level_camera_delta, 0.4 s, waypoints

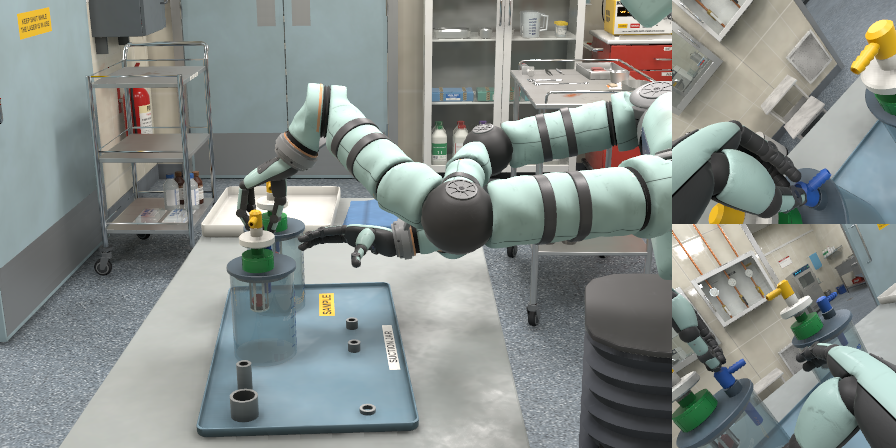R -29 475 1332, -77 21 -60, -61 0 79, 81, tips 13 -29 91, 18 107 92, 4 107 93. L -116 419 1310, 0 100 0, 99 0 -11, 6, tips 12 -31 105, 18 -48 106, 3 -49 105. Base. Camera 620, -1 30 95, 100 2 0

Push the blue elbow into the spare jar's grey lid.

R500500500t500499499i500501500m500500499 L501503500500500500494t500490498i500509499m500507499 B500500500
